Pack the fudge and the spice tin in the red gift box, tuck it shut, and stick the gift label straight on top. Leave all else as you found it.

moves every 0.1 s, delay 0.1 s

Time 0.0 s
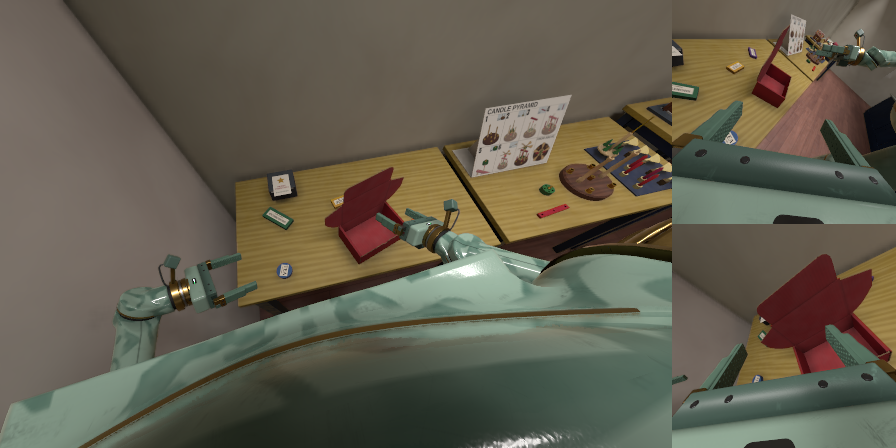C561 R543639336447542574584539539110e623581258 L444643297580534550560468427110e426611203

hold
B502499496
B507495485
B514490470
B521485456
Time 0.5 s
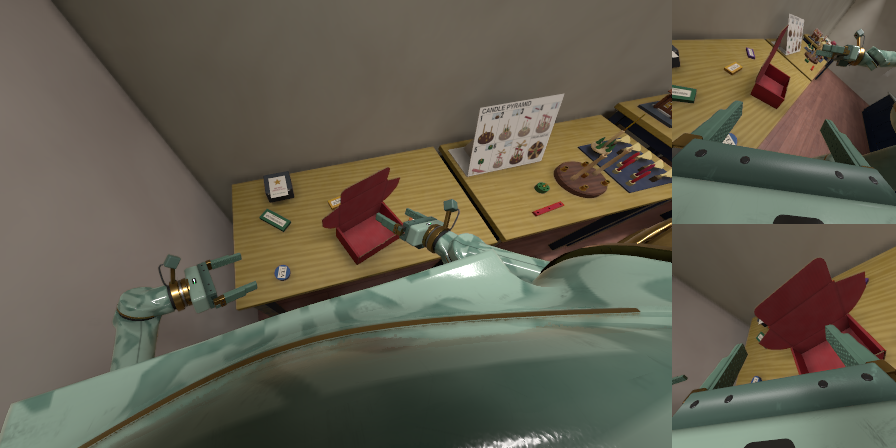C561 R543639337447541574584539539110e623581260 L445643297580534550560468427110e427611202

B526482446
B528479439
B530478435
B530478436
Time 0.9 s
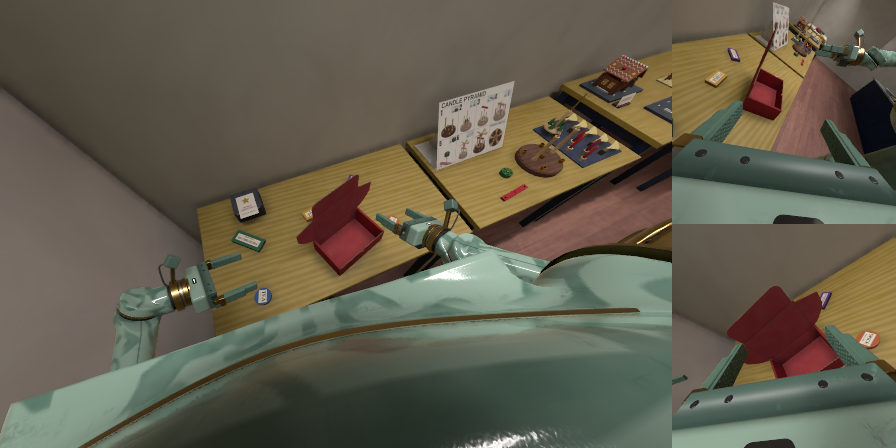C561 R543639336447542574584539539110e622581259 L445643297580534550560468427110e427611198

B528479440
B525482446
B520486458
B514490471
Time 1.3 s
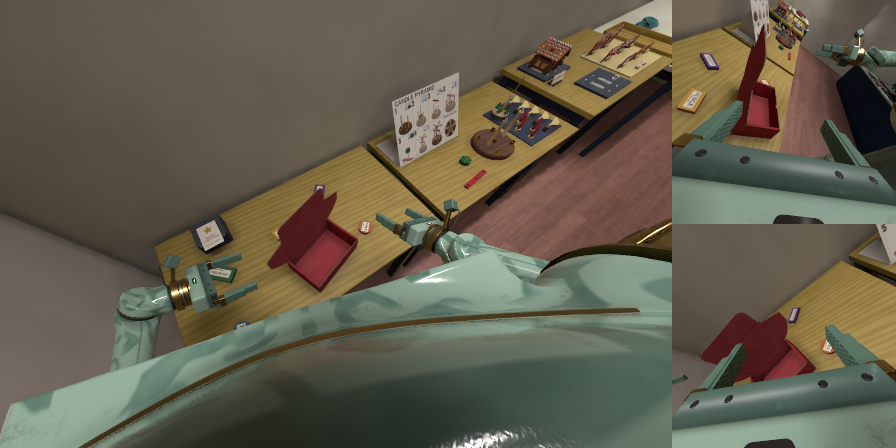C561 R543640336447542574584539539110e622581258 L444643297580534550560468427110e426611199

B507495486
hold
hold
hold
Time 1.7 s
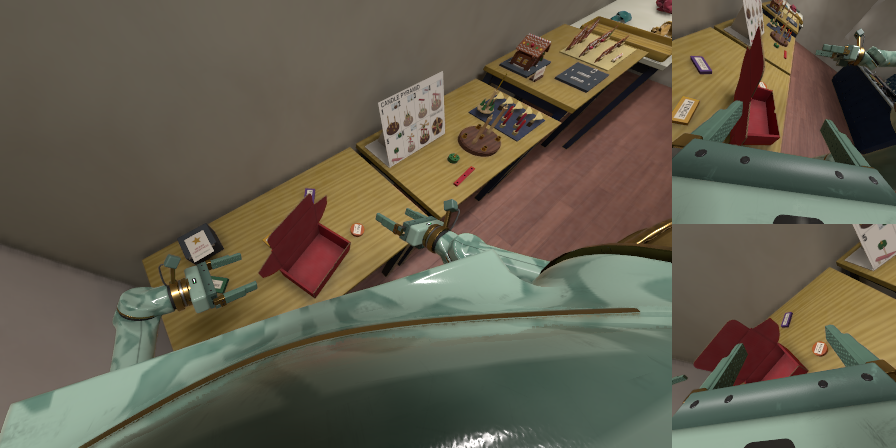C561 R543639336447542574584539539110e623581258 L444643297580534550560468427110e426611203

hold
hold
hold
hold
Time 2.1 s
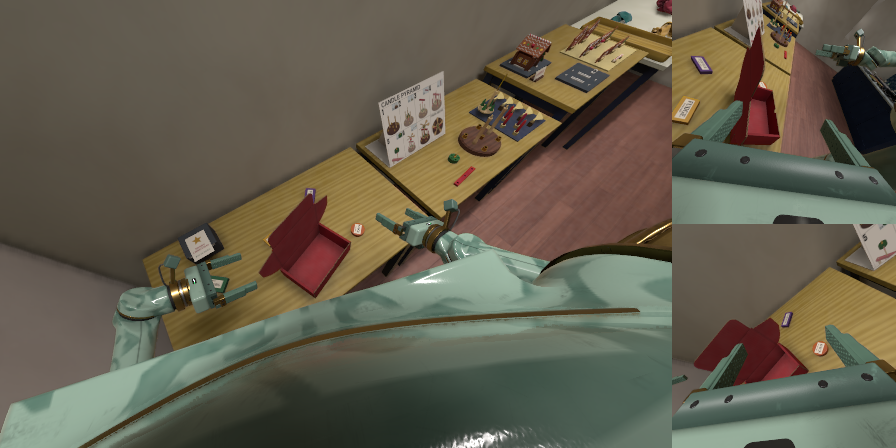C561 R543639336447542574584539539110e623581258 L444643297580534550560468427110e426611202

hold
L500499500
R500502500
R500504500e500504500 Le500504499
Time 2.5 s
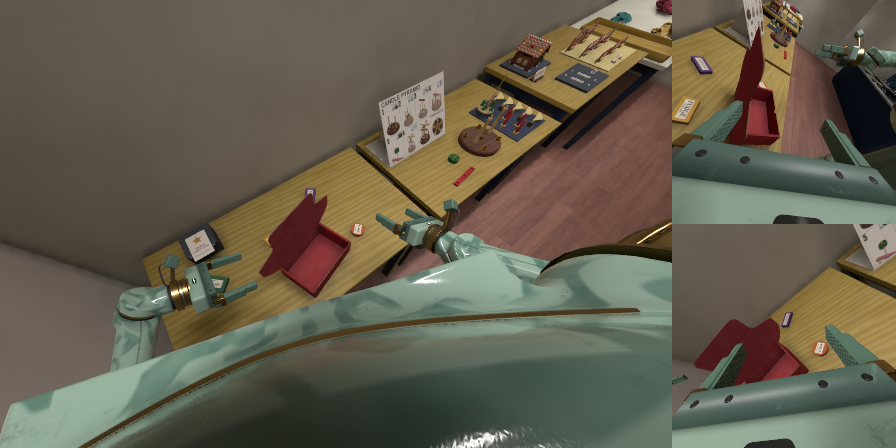C561 R543640336447542574584539539110e623581258 L444643297580534550560468427110e426611203

R500506500e501506501 Le499507498
R500507500e501508501 Le499509498
R500509500e501509501 Le499509498
R500511500e500511501 Le499511498
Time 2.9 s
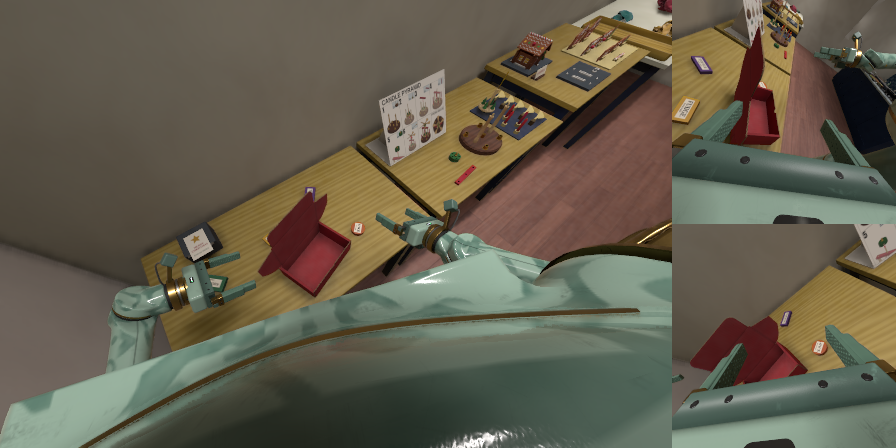C561 R543639336447542574584539539110e623581258 L444640297579534550560468427110e426610202

R500512500e500512500 Le499512498
R500514499e500514500 Le498514498
R500516499e500515500 L500499500e498515498
R500517500e500517501 Le498517498
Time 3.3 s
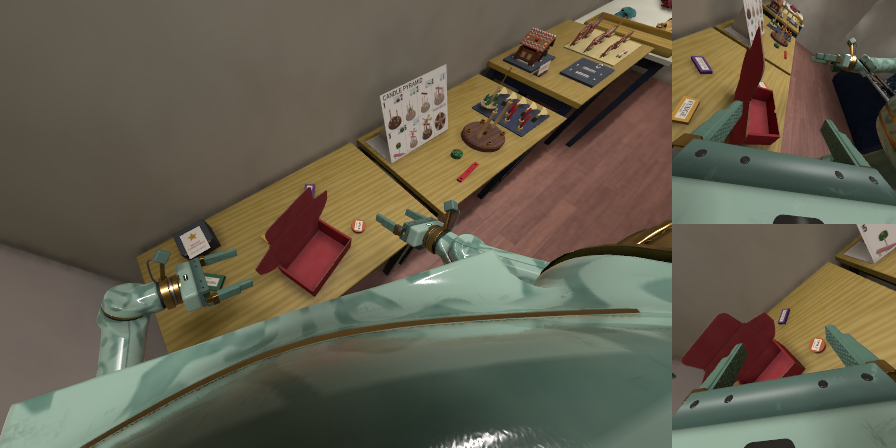C561 R543640336447542574584539539110e623580258 L444634297579534550560468427110e426609201

R500518500e500518501 Le498518499
R500519500e500519501 L501499499e497519499
R500520500e500520500 Le497520500
R500520500e500520500 Le497520501
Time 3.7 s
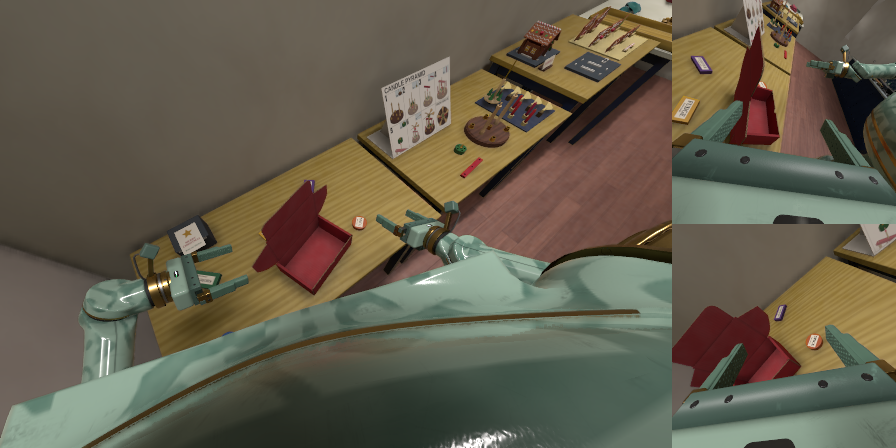C561 R543640335447542574584539539110e623580258 L445626296579534550560468427110e425608199

R500522500e499521500 Le496520502
R500522500e499521499 Le496520502
R500523500e499522499 Le496520503
R500522500e499521499 Le495520503
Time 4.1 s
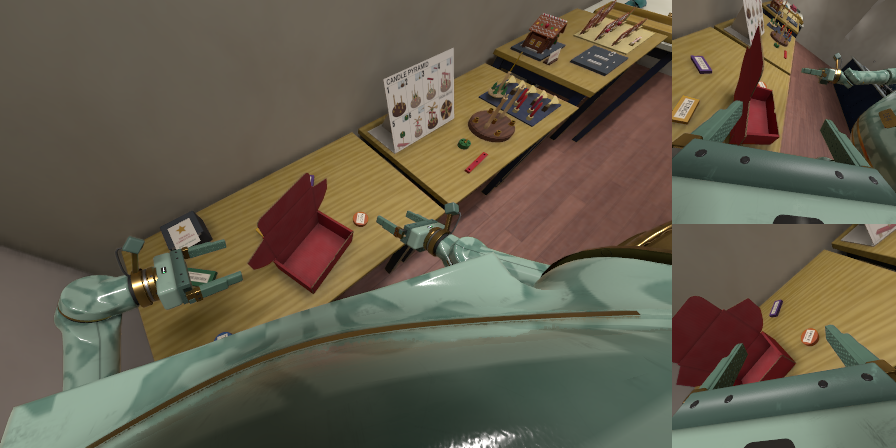C561 R543640335447542574584539539110e623580256 L445616295579534550560468427110e424608199

R500522499e499521499 Le495520504
R500522499e499521499 Le495520505
R500522500e499521499 L500500500e495520505
R500521500e499521500 Le495520506
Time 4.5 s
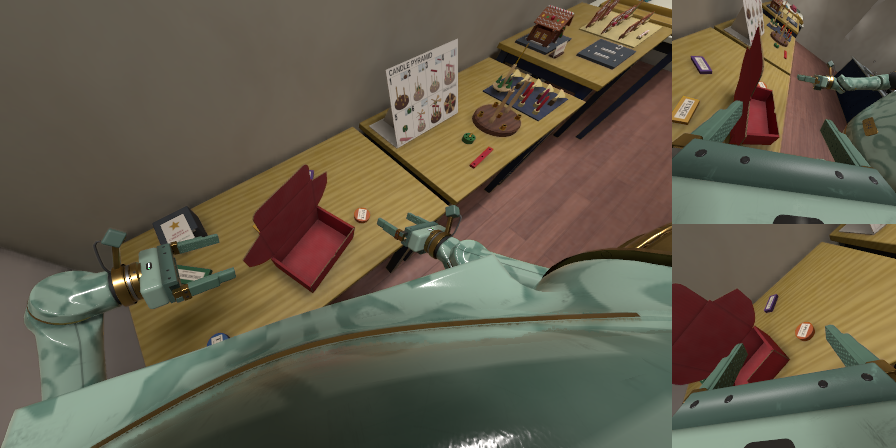C561 R544641333447541574584539539110e623582255 L445608294579534550560468427110e422609199

R500521500e500520500 Le495521507
R500520500e501519501 L501500500e495521507
R500519500e501518502 L501501499500501500500e494521508
R500517500e502517502 Le494520509
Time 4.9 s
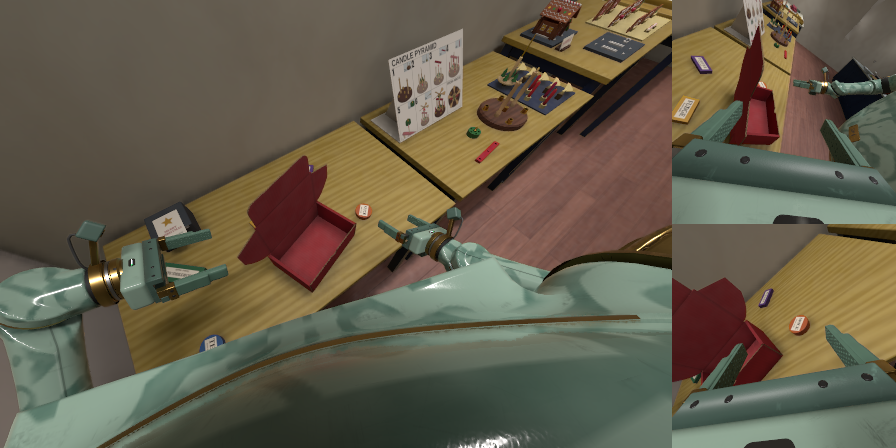C561 R544641332447542574584539539110e623580253 L446598292579534550560468427110e420607200

R500515500e502516502 Le494520509
R500514500e502515502 Le495518509
R500513500e501513501 Le496515508
R500512500e500511500 L500500500e496512506
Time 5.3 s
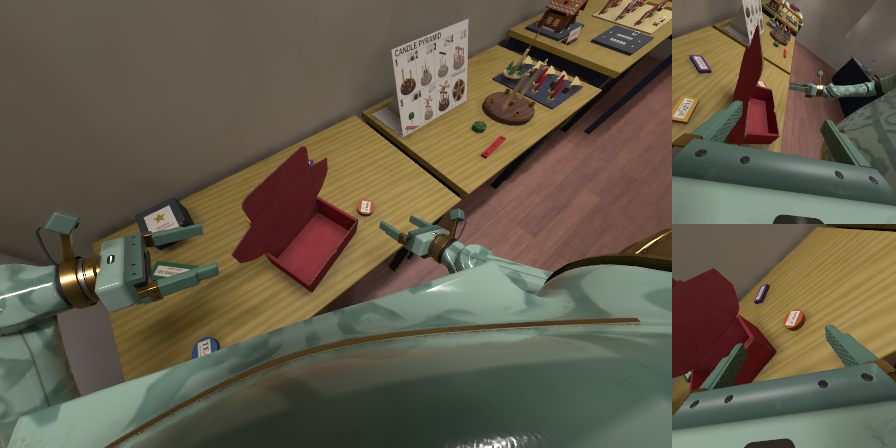C561 R545639330447542574584539539110e625579252 L446589290580534550560468427110e418607202

R500510499e499510500 L500501500e497510505
R500508499e500508499 Le498508504
R500506500e500506500
R500505500e500505500
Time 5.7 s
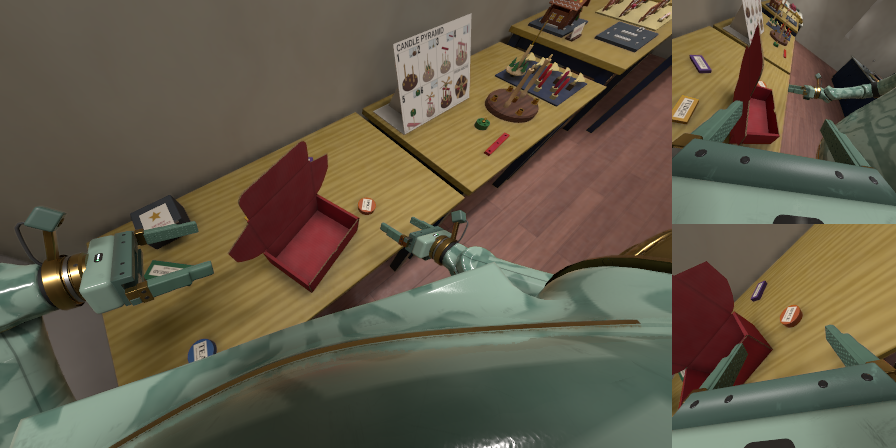C561 R545639329447542574584539539110e625579251 L447586289580534550560468427110e417608203

hold
hold
hold
hold
R499500502500498499500
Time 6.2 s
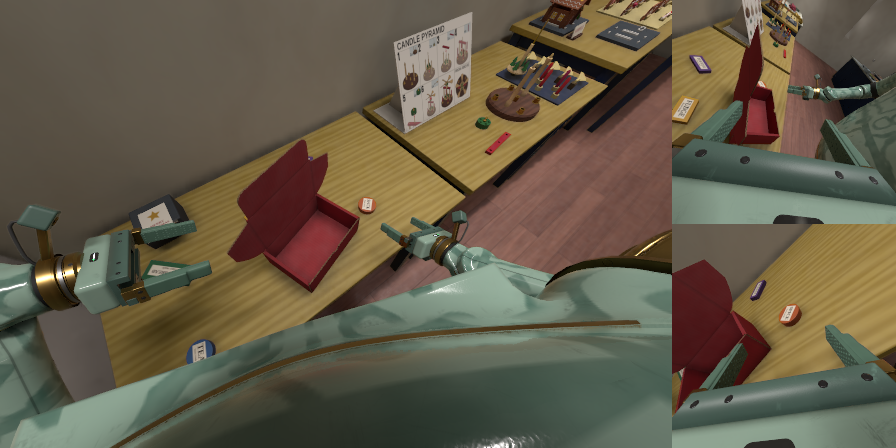C561 R545639328447541574584539539110e625579251 L447584289580534550560468426110e417608204

R498500504500496498500
R496500508501492496500
R494500511502489494500
R493500514502486493500
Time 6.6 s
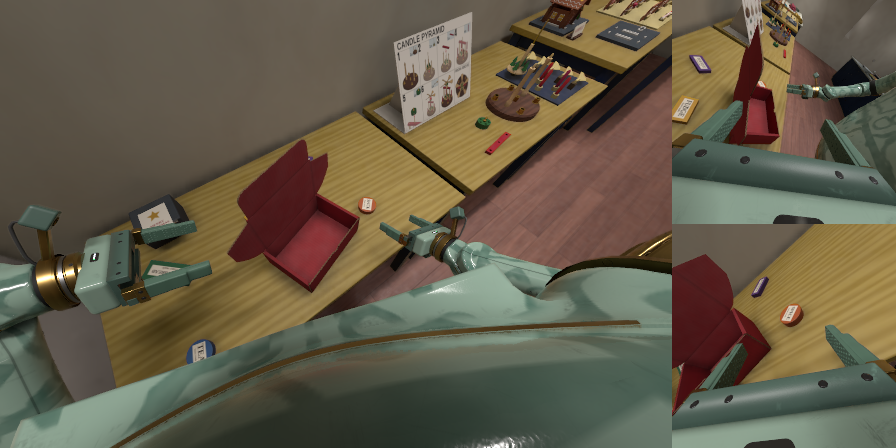C561 R544639330443543570582536544110e626578256 L447584289580534550560468426110e417608204

R492500515501484492471
R492499516501483491500
R493499517502483491500
R493499516502483491500
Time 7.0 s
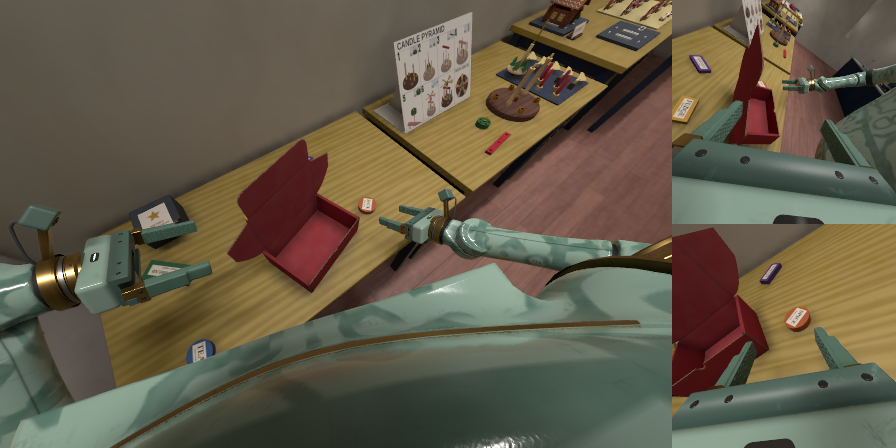C561 R541639337434548557573525563081e627572271 L447585289580534550560468426110e417608204

R493499515502483492500
R494499516502483492500
R494500516501483491500
R494499516502484491500
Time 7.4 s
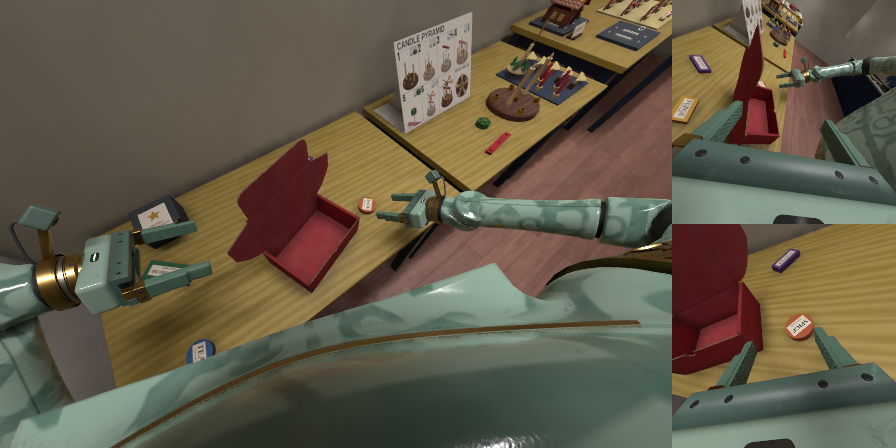C561 R538639344428555541557514581081e624565286 L447585289580534550560468426110e417608204

R494499516502484491500
R494500516502483491500
R495500516502483491500
R495500514501485492500
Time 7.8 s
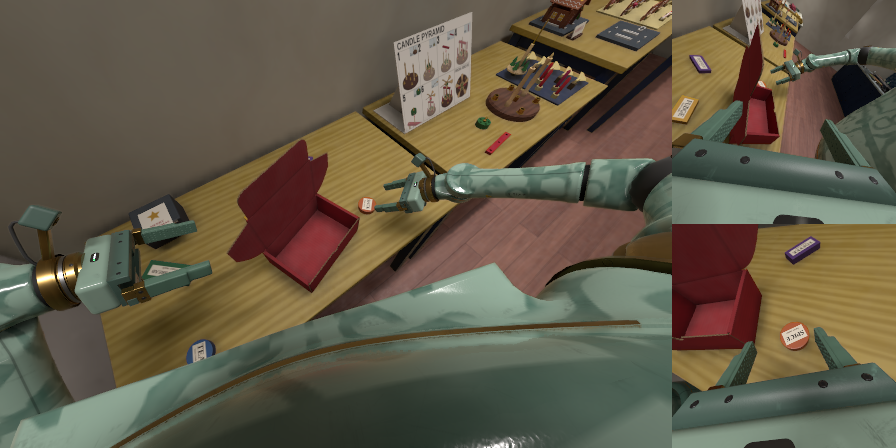C561 R535639351428564525536505593081e618560299 L447585289580534550560468426110e417608204

R496499512501487493500
R497499509501491495500
R498499505501495497500
R499500502
